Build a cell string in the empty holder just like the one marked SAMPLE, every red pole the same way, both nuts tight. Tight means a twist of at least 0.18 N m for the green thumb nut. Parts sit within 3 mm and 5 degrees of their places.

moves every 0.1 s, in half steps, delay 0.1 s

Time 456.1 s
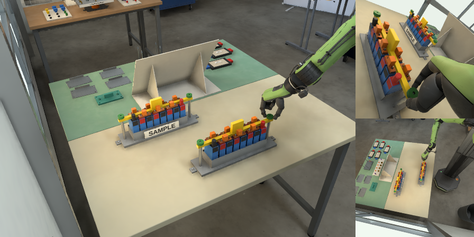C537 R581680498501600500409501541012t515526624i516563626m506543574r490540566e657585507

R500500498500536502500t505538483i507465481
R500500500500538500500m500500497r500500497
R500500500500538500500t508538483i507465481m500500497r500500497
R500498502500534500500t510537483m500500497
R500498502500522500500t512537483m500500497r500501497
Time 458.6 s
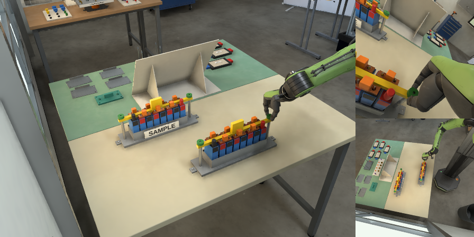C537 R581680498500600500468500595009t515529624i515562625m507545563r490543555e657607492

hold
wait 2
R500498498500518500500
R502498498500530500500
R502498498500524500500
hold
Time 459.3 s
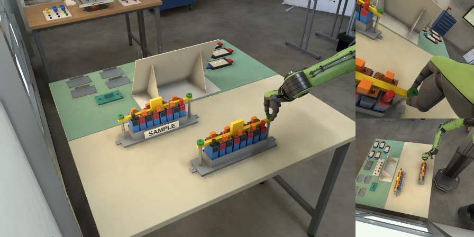C537 R581680498500600500478500598009t516529624i516562625m507545563r490543555e656609490

hold
hold
hold
R502498498500516500500
R502498498502530500500
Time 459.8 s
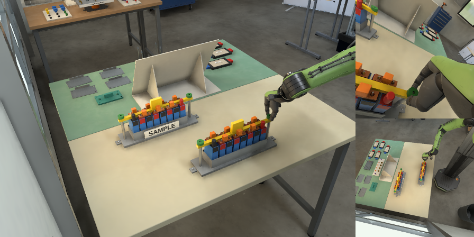C537 R581680498500600500481500598009t516529624i516562625m507545563r490543555e655610490

R502498498502536500500
R502498498502536500500
R502498498502536502500
R502498498502534502500
R504498498502524500500
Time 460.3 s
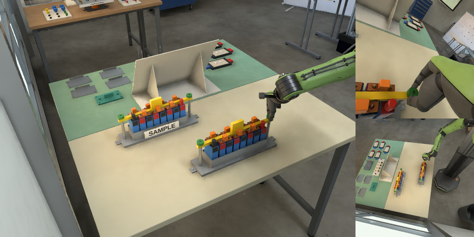C537 R581680498499600502510498599009t515529624i516562625m507545563r490543555e650615485

hold
hold
R502498500502516500500
R502498500504530500500
R502498498504524500500
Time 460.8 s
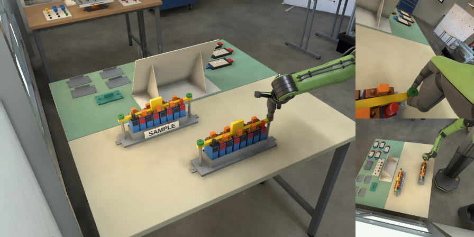C537 R581680498499600503523497597009t514529624i516562625m507545563r490543555e647617483

R502498498502510500500
hold
Rt515539481
R504498500502506500500
R504498500504518500500
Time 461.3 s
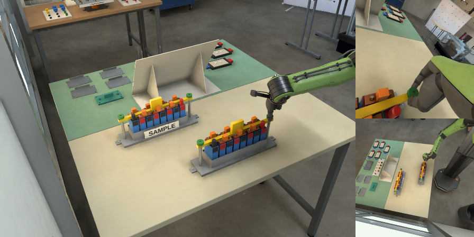C537 R581680498499600504533497594009t513529624i516562625m507545563r490543555e645619481

R504498500504528502500
R504498500504522502500
hold
R507498493500504498500t493527487i507465481
Rt491503500i506471483
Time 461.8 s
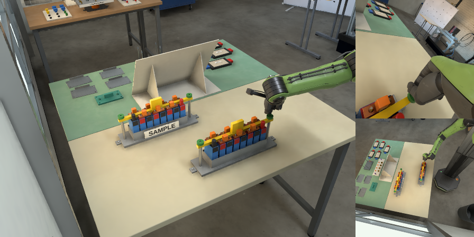C537 R581681500500600507546494589000t529560611i517554623m507545563r490543555e643620480

R498492482i506473484
Rt492503499i506472484
hold
Rt492503499
R501496494500500500500i506470482
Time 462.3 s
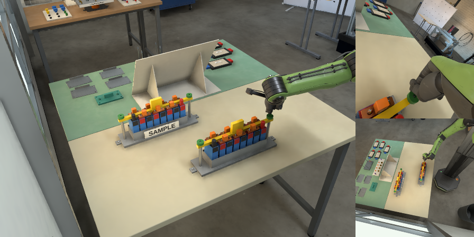C537 R581681500500600507547494588000t527562612i517554624m507545563r490543555e642620480

hold
Rt492505498i506472483
Ri506472483
Rt492506497i506471483
R499496490
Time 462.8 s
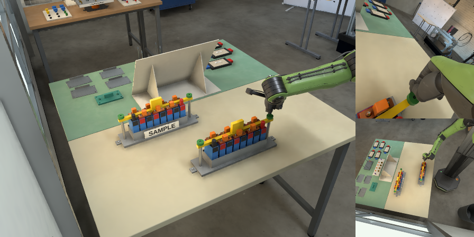C537 R582681500501600507547493588000t527561613i517551623m507545563r490543555e642620480

Ri506471482
Rt492507496
Ri506470482
R499494488
R499490488500498500500
R499488490t493508496i507469481
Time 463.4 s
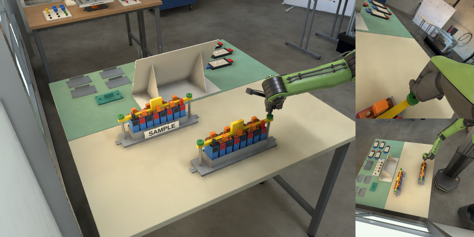C537 R582681500501600508547493588000t528561613i517551624m507545563r490543555e642620480

hold
R499492488500500502500
R499492488t492509495
hold
R502498496500500500500
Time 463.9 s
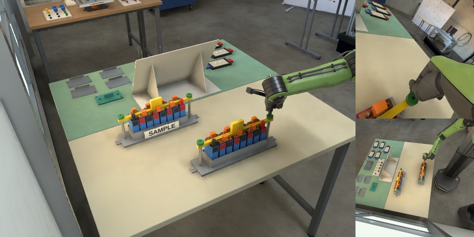C537 R582680500500600508548493588000t528561614i517551624m507545563r490543555e642620480

hold
R499496492i507470481
hold
hold
R499476492502498500500
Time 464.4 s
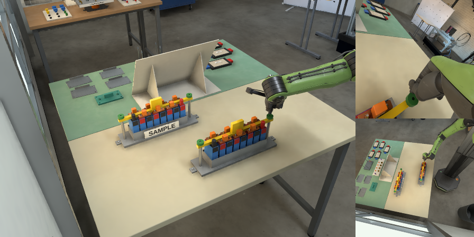C537 R582680501501600508548492587000t528561614i517549623m507545563r490543555e642620480

R499462490504498500500
R499470492i506472482
Rt492511494
Rt487481510i499508504m500498512r500497511
R498500502t487483510i499506504
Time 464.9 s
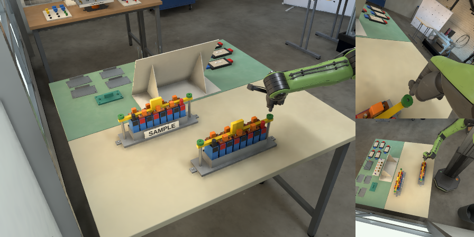C537 R582675500501599511548490587000t528559615i518545621m507545563r490543555e642618482

Rt489475508i498511503m499501507r500499506
Rt488471505i498518501m499500502r500500502
R500500498500500500500t488473504i498520501m500500501r500500501
R500500500t495485501
Ri500506500
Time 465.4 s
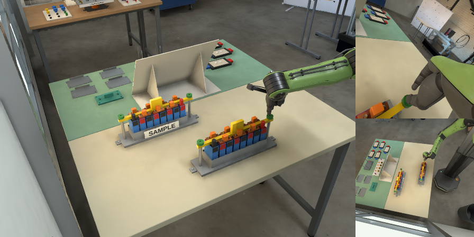C537 R582675500501599511548490587011t516529624i515566626m506544574r490540566e642619482

hold
hold
hold
hold
hold
hold
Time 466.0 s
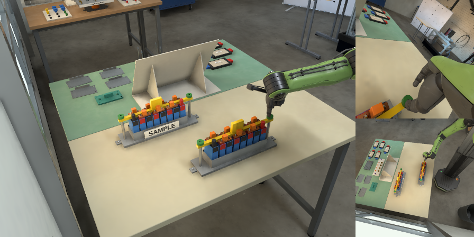C537 R582675500501599511548490587020t515522625i515571626m506544574r490540566e642619482

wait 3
R500500500500498500500
R500500500498488500500
R500500498496478498500
R500500498496470498500
R500502500496466498500
R500502500496462498500
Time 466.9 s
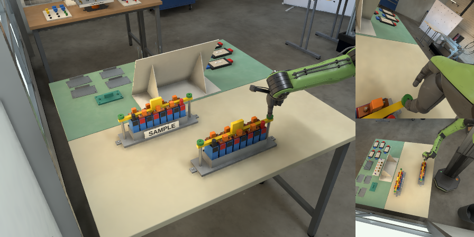C537 R582675500500600508534492594020t515522625i515571626m506544574r490540566e645617484

R498502496496462498500
R498502496496462500500
R500502498498462500500
R500502498498462498500
R500502496498462498500
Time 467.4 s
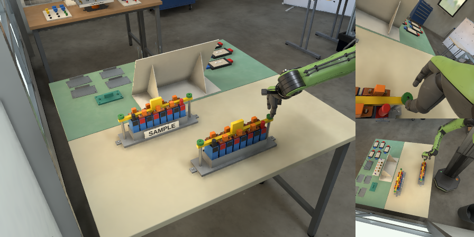C537 R581675499499600505500495600020t515522625i515571626m506544574r490540566e652611489

R498502496498462500500
R498502498498464500500
R500502498498464500500
R500502496498462500500
R500502496498462498500
